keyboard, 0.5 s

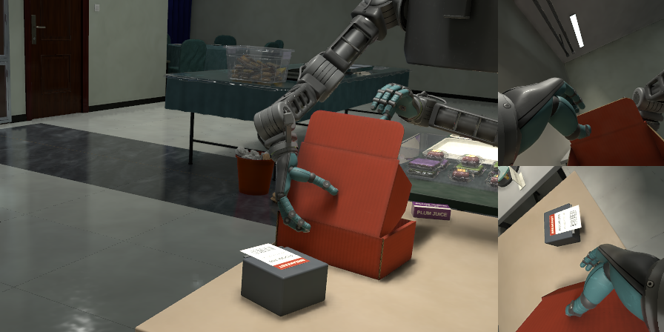R 171 386 1302, 82 47 -32, -57 73 -38, 82, tips 15 -2 124, 21 95 125, 4 96 125, -13 96 121. L 304 200 1438, -58 46 -67, 14 87 47, 35, tips 15 -21 124, 21 -72 126, 4 -71 125, -13 -72 121. Base. Camera 1312, 1 23 97, 100 -6 0

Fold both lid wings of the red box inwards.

L> a24 f2 s14 k8 e3 l5 x1
